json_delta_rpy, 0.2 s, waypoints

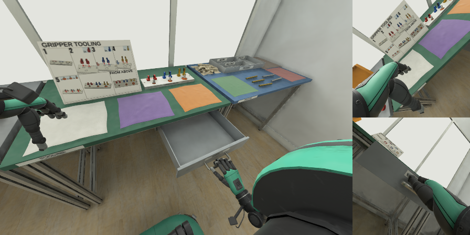R 269 -371 662, 80 -1 -60, 60 2 80, 0, tips 64 96 79, 24 86 106, 5 84 111, -13 84 108, -31 68 92. L 499 172 972, 0 0 -100, -98 20 0, 96, tips 15 12 123, 21 -105 124, 4 -106 125, -12 -107 121, -27 -101 104. Base. Head -26 35. Camera 151 -38 1260, 63 -36 -69, -43 -90 7

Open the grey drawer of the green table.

{"right": {"position": {"x": -1.6, "y": -1.2, "z": 1.2}, "rotation": {"roll": 0.4, "pitch": -0.1, "yaw": 0.5}, "thumb": {"thumb_x": -0.1, "thumb_y": 0.1, "thumb_z": -0.2}, "index": {"index_x": 0.0, "index_y": -3.5, "index_z": -2.0}, "middle": {"middle_x": 0.0, "middle_y": 0.6, "middle_z": -0.2}, "ring": {"ring_x": 0.0, "ring_y": -5.1, "ring_z": -2.0}, "little": {"little_x": -2.1, "little_y": 4.9, "little_z": 2.2}}, "left": {"position": {"x": 0.2, "y": -0.1, "z": -0.4}, "thumb": {"thumb_x": 0.1, "thumb_y": -0.2, "thumb_z": -0.3}, "index": {"index_x": -0.5, "index_y": -0.1, "index_z": -0.4}, "middle": {"middle_x": 0.2, "middle_y": 0.0, "middle_z": 0.0}, "ring": {"ring_x": 0.4, "ring_y": -0.4, "ring_z": 0.3}, "little": {"little_x": -0.5, "little_y": -2.4, "little_z": -1.5}}}
